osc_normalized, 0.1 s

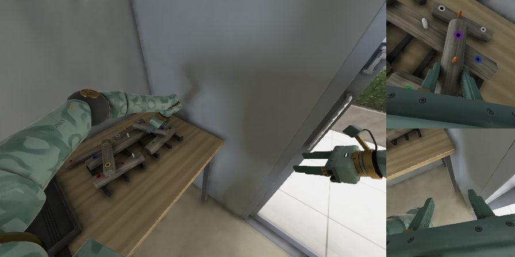R 522 -217 193, 34 61 -71, 87 -49 0, 66. L 590 414 100, -2 61 -79, 100 2 0, 39. Base. Head 20 41. Camera 147 29 577, 71 25 -66, 34 -94 0

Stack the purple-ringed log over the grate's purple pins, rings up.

[0.000, 0.000, 0.000, 0.000, 0.000, 0.000, -0.21, -0.001, -0.001, -0.014, 0.000, 0.000, 0.000, 0.47, 0.000, 0.000, 0.000, 0.000, 0.000]
